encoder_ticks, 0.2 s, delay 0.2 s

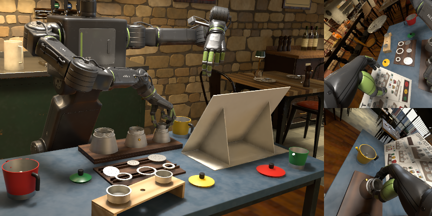R joints 74 -1 -103 106 41 -55 51, 295 195 86, 3 3 -100, 34 94 4, 32, tips 16 22 124, 24 69 125, 6 70 125, -10 41 63, -22 39 57. L joints 94 65 -73 103 103 -74 -10, 471 254 332, -1 0 -100, -64 77 1, 63, tips 15 -7 125, 24 -86 125, 7 -86 125, -10 -40 66, -22 -39 60. Torso joints 474. Base. Camera 1501 -795 567, -75 61 -26, 62 78 6
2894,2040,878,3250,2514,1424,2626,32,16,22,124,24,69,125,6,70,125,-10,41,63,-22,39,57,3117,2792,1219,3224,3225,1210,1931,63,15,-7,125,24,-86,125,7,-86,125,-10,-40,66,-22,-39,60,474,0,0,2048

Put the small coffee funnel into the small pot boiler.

2902,2039,885,3257,2526,1415,2625,17,15,27,124,24,67,125,6,68,125,-10,41,63,-21,39,57,3117,2792,1219,3224,3225,1210,1931,63,15,-7,125,24,-86,125,7,-86,125,-10,-40,66,-21,-40,59,474,0,0,2048
